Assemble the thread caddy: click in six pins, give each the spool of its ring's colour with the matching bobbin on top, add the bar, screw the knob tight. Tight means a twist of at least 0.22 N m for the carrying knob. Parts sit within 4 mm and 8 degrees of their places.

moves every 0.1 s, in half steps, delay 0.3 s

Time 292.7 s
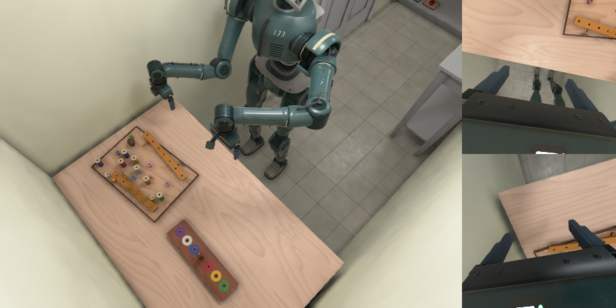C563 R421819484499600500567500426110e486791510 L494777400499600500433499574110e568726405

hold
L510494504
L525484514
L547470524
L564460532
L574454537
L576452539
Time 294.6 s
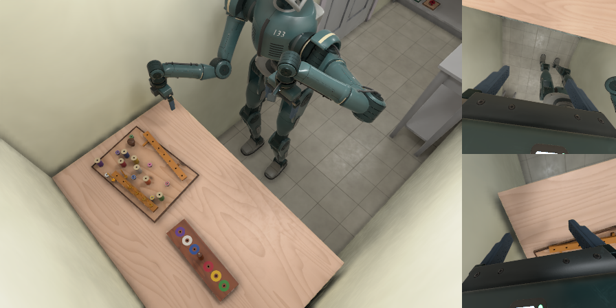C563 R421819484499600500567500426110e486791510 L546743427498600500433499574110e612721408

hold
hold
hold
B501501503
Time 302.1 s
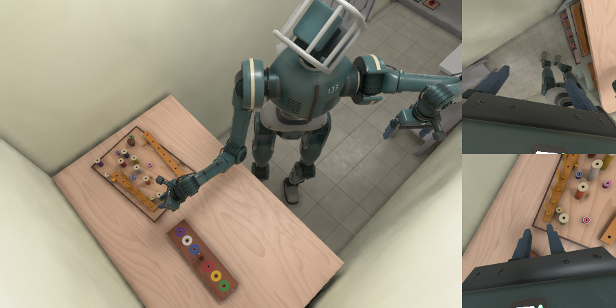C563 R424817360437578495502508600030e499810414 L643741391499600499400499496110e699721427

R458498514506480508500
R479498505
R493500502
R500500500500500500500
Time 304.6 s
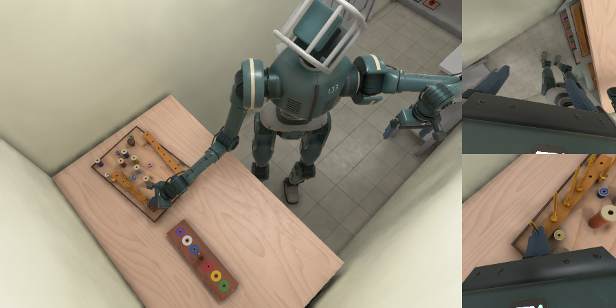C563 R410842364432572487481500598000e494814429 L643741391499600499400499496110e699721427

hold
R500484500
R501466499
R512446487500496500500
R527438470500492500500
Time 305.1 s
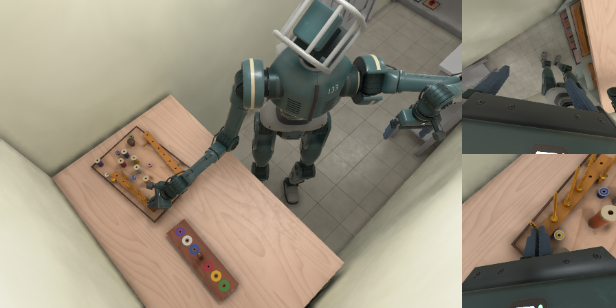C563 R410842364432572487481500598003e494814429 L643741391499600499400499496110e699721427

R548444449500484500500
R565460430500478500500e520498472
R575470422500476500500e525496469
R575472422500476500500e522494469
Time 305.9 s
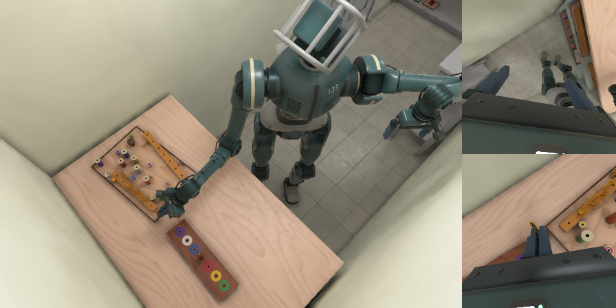C563 R430823344436572472460500592003e499812419 L643741391499600499400499496110e699721427

R575472422500476500500e518484459
R576470421500476500500e519480458
R575470422499476499500e519478458
R575474422499476499500
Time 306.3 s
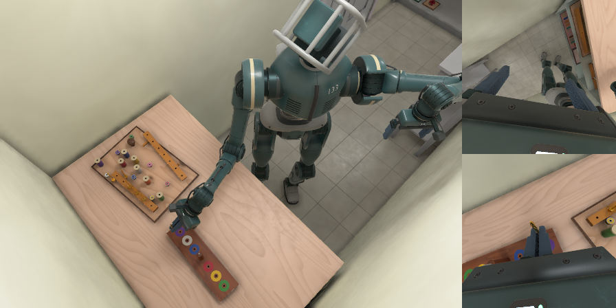C563 R446817327442572462445500583003e503809411 L643741391499600499400499496110e699721427

R576492423500476500500
R574512426500476500500
R568536430500478500500
R566554433499480499500
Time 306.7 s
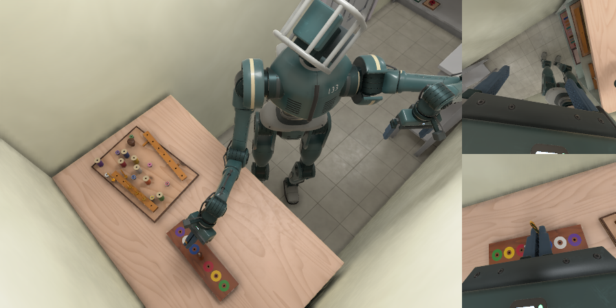C563 R462812311450572452431500573003e506804402 L643741391499600499400499496110e699721427

R567564434499480499500e520486480
R564564437500480500500e521482476
R559556440500480500500
R551550449499482499500
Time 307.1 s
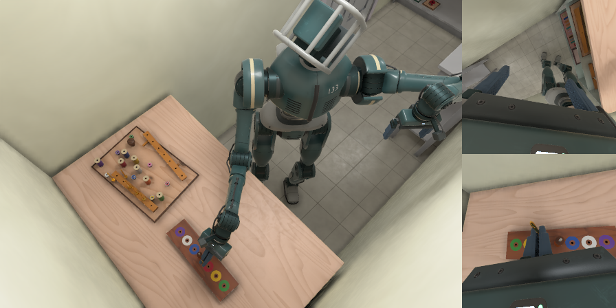C563 R477820296458572445421500561003e510801397 L643741391499600499400499496110e699721427

R537538461499488499500
R524526476499492499500
R512510489
R505504497
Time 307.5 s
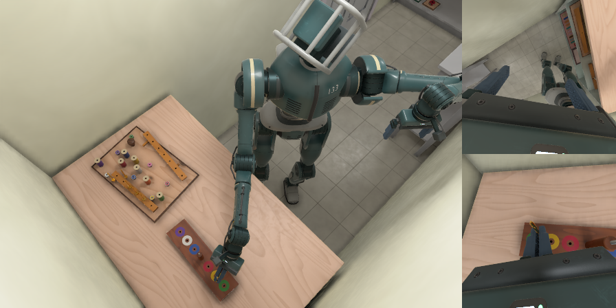C563 R489831284466572440413500550003e512796392 L643741391499600499400499496110e699721427

hold
hold
R501510501
R504520504
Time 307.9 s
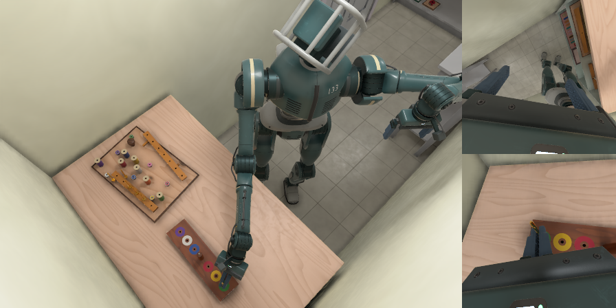C563 R491834282467572439412501548003e512795391 L643741391499600499400499496110e699721427

R504522504499498501500
R501518501
R499518501500500500500
R499520501
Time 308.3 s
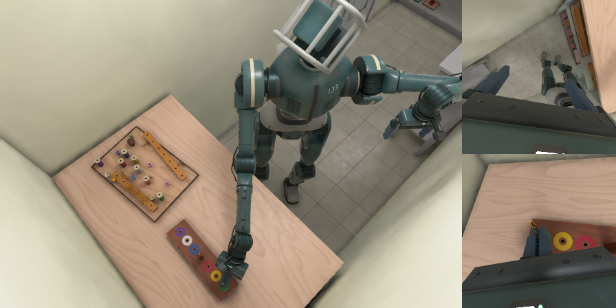C563 R492836282467572438412501548003e513795392 L643741391499600499400499496110e699721427

R500524500
R500530500
R500526500
hold
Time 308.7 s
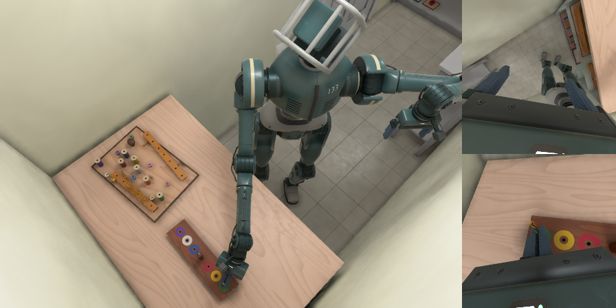C563 R492839282467571438412501547004e512795392 L643741391499600499400499496110e699721427

hold
R500528500
R500532500
R500534500
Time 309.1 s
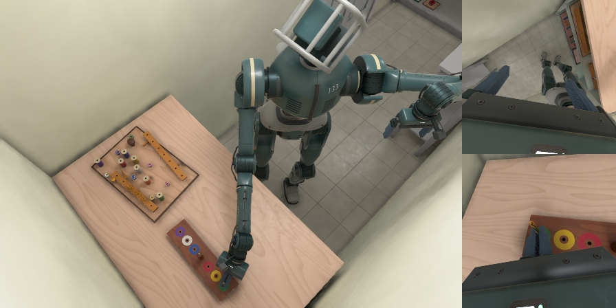C563 R492840282467570437412500547004e512795391 L643741392499600499400499496110e699721427

R500532500
R500534500
hold
hold
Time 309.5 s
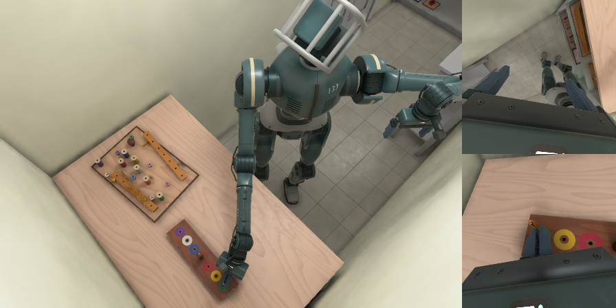C563 R492841282467570437412500547004e512795391 L643741392499600499400499496110e699721427

R501524501
R501516501
R501506501
R501500501
R501498501
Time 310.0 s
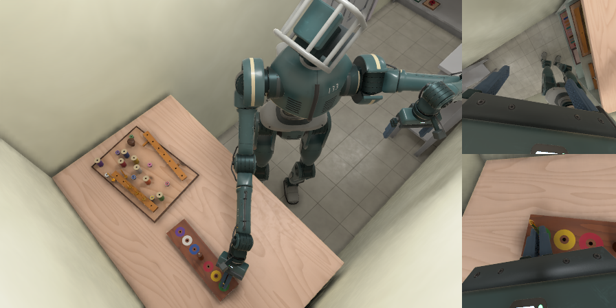C563 R492841282466570437412500547004e512796392 L643741391499600499400499496110e699721427

hold
hold
R501498501501500499513
hold
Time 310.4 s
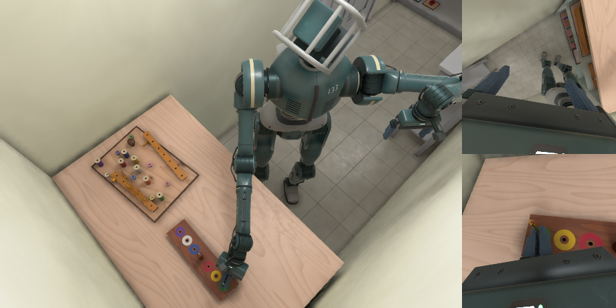C563 R492841282467571438412501547004e512796392 L643741391499600500400499496110e699721427

hold
R500500500
R503494505
R509480516
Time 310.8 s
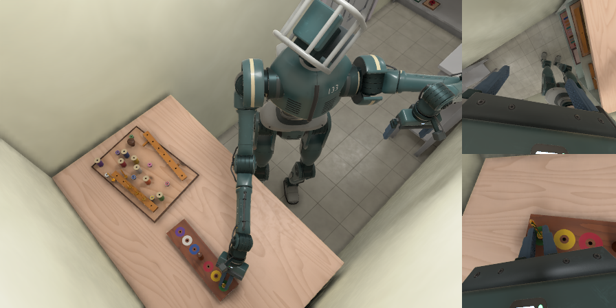C563 R492840282467571438412501547017e512795391 L643741391499600499400499496110e699721427

R512464535e518532534
R510444555500502500500
R488438567503508500500
R456444568504512498500
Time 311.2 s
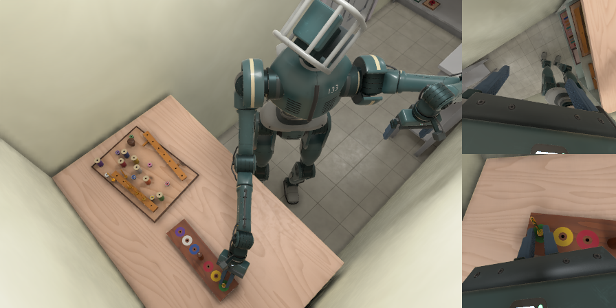C563 R493836286468572438412501547017e514799395 L643741391499600499400499496110e699721427

R429452568505516497513
R417458568505518497500
R413468570505518497500
R412480572505518497500e448512528
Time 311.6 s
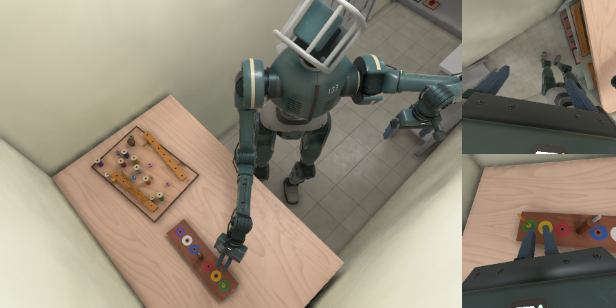C563 R486824300464573442416501554018e513806404 L643741391499600500400499496110e699721427

R409490575505520497500
R409496574505520497500
R412500574507520495500e443508537
R413500573505520494500e440504537
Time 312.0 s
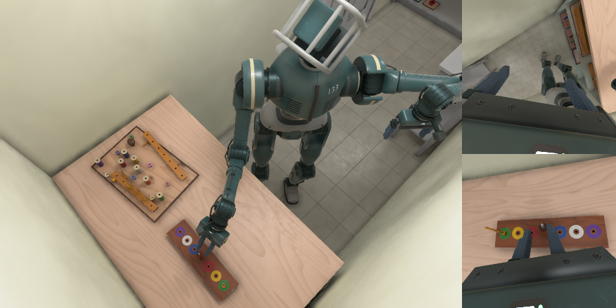C563 R467819315459576450424501565030e503808410 L643741391499600499400499496110e699721427

R411500573504520496500e452502535
R412502574504518496500e465502533
R413502573504518496500e468500527
R413502573505518494500e463498529
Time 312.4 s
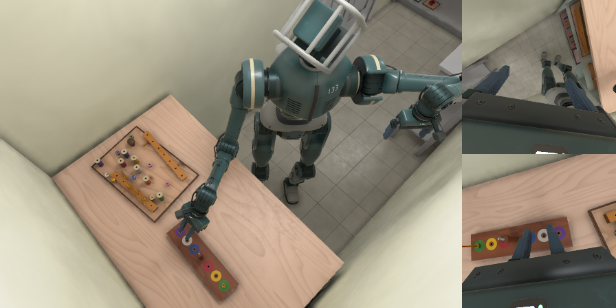C563 R448820331455580459434501575030e492810418 L643741391499600499400499496110e699721427

R413500573505520494500e445490537
R412500574504520496500e444488539
R412500574504518496500e458488532
R414500576504518496500
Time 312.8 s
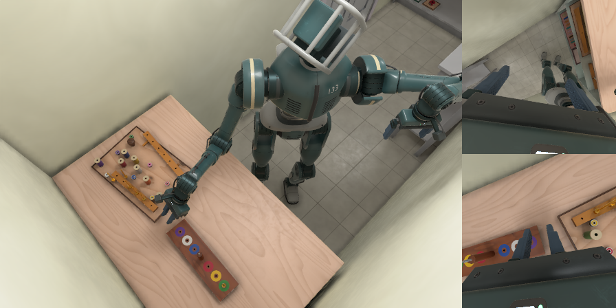C563 R430820347454583468445501583030e484809425 L643741391499600499400499496110e699721427

R418500571504518496500
R423502565503518494500e460484526
R439500550501514496500e459480528
R457498536501510499500
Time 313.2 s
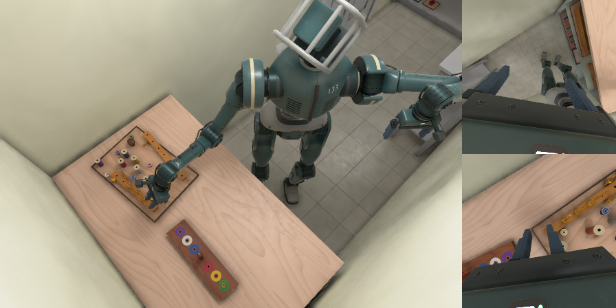C563 R411820362453585477456501590030e475806431 L643741391499600499400499496110e699721427

R476500521501506499500
hold
R499500501
hold
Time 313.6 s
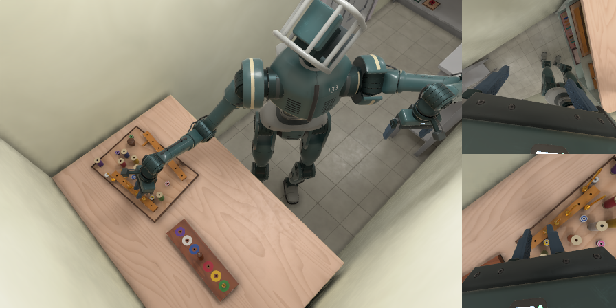C563 R401820371454587481464501593030e469803435 L643741391499600499400499496110e699721427

hold
R499516501
R497534503500500500489
R497558503
R499572501
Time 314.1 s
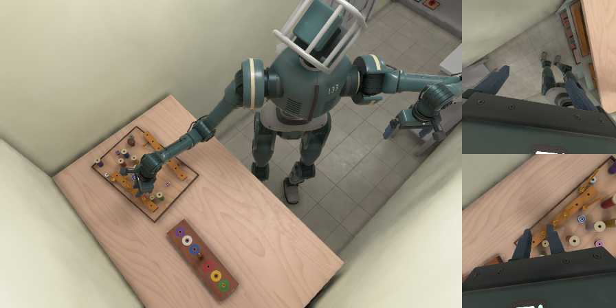C563 R401821371454587481464501593030e469803435 L643741391499600499400499496110e699721427

R500574500
R500566500e517512502
R500548500
R501528499
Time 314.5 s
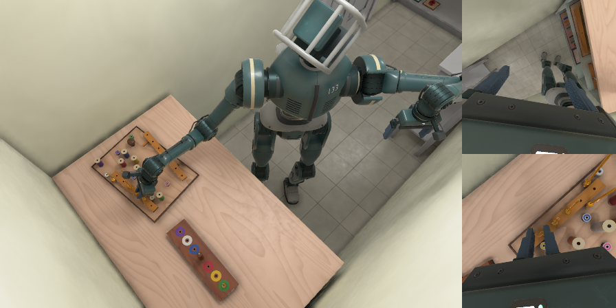C563 R401833372454587481464501593019e472806438 L643741391499600499400499496110e699721427

R500512500
hold
R500500500
R500500500501500499481
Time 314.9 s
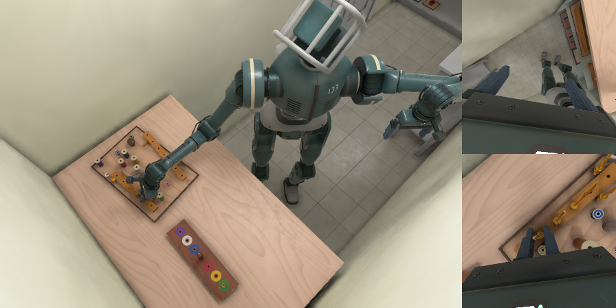C563 R401842371454587481464501593019e474807438 L643741391499600499400499496110e699721427

hold
hold
hold
hold
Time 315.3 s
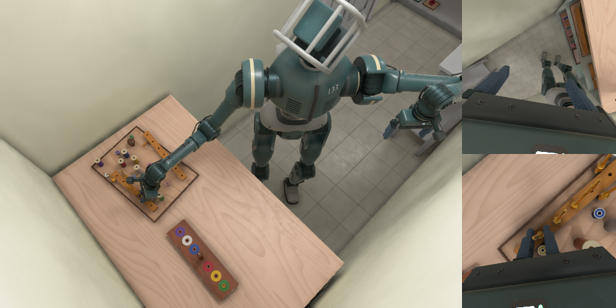C563 R401843371454587482464501593014e474807438 L643741391499600499400499496110e699721427

hold
hold
hold
R500482500
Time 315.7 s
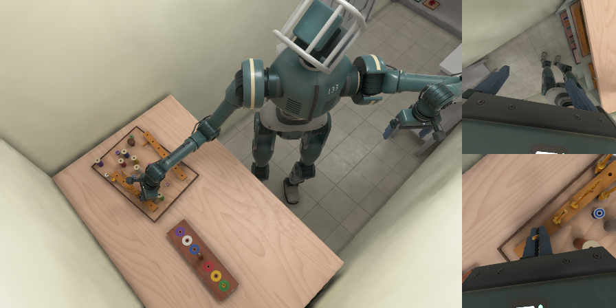C563 R401843371454587482464501593004e474807438 L643741391499600499400499496110e699721427

R503462497
R513440488500496500500
R527430473500492500500e493494483
R548440452500488500500e503498473
R570462431500484500500e512500465
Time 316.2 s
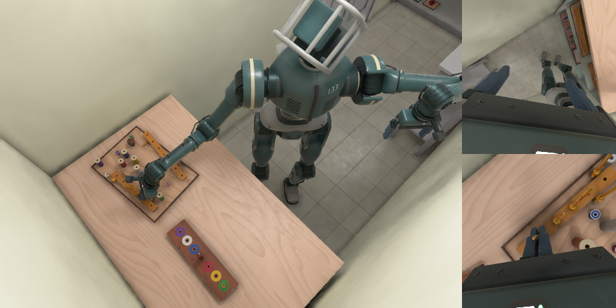C563 R402835370454587481463501593004e473806438 L643741391499600499400499496110e699721427

R581474422500480500500e515500462
R579476420500480500500e515498460
R579476420500480500500e516498455
R581476422500480500500e519494452
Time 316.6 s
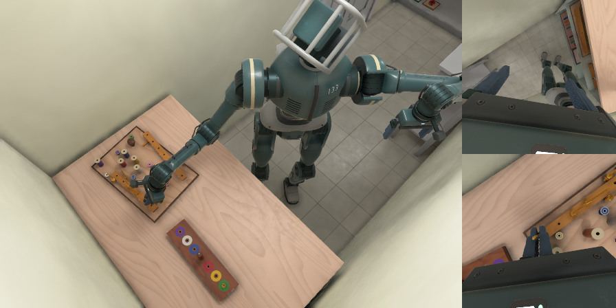C563 R415826357456587476453500588004e474806431 L643741391499600499400499496110e699721427

R582476420500480500500e520492451
R579476420499480499500e520490448
R579478420499480499500e521488446
R581476422500480500500e524484446
